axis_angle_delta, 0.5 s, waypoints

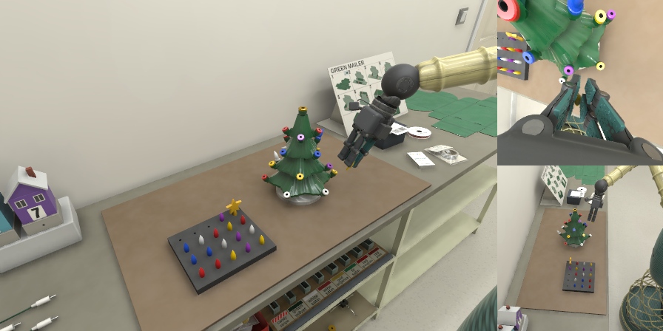R 636 -191 1015, 17 39 -90, -3 -91 -40, 12. Base. Camera 126 377 1466, 76 -37 -54, -47 -88 -5

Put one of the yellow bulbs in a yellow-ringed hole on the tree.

position: 6.2 -2.9 -3.9; rotation: 0.88 -0.47 -0.02 4.5; gripper: 0.0
base: 0.0 0.0 0.0
